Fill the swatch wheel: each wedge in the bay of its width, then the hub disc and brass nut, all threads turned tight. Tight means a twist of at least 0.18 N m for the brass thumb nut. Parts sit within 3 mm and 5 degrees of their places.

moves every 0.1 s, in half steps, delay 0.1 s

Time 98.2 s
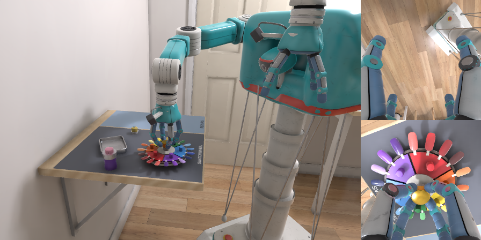C522 R492581407499600501473499596021t500483623i517500623m500518623r482500623e509513476 L562529374499600500459500591126t500573623i573500623m500427623r427500623e608490320

R504496500500618500500
R504496500500618500500
R504496500500618500500
R504496500501618502500
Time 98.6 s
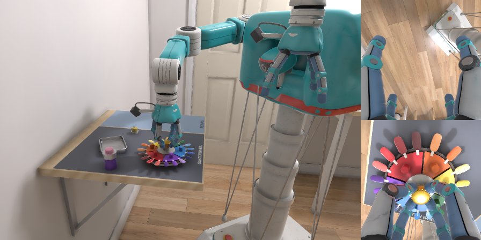C522 R492581407499600500558500582021t500483623i517500623m500518623r482500623e509513476 L562529374499600500459500591126t500573623i573500623m500427623r427500623e608490320

R504496498501618502500
R504496498500618500500
R504496498498618501500
R504496498498618501500
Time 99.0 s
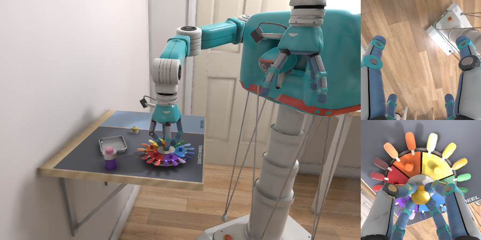C522 R492582407499600501600501507021t500483623i517500623m500517623r482500623e509513476 L562529374499600500459500591126t500573623i573500623m500427623r427500623e608490320

R504496498500618500500
R502496499500618500500
R502496499500618500500
R502496499500618500500
